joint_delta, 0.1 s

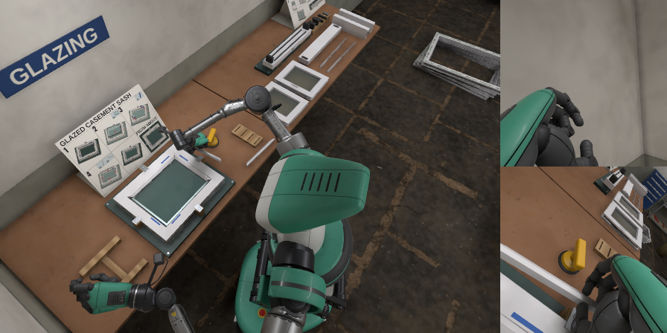R joints -46 138 40 92 94 -97 147, 511 -360 111, 1 -1 -100, -34 -94 1, 4, tips 18 34 106, 19 59 108, 6 45 63, -10 43 56, -22 41 51. L joints 113 81 -91 126 6 -51 119, 603 293 393, 89 -24 -40, -46 -51 -73, 11, tips 17 -29 106, 18 -65 107, 6 -44 74, -10 -40 66, -21 -39 60. Torso joints 204. Base. Camera 186 424 1263, 6 -54 -84, -98 -18 5

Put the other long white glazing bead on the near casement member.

R501499500501499501500496t501508496i502490494m500499500r500500500l501499501 L500499500501500498499500t500501500i501500500m500500500l499500500 B500500540
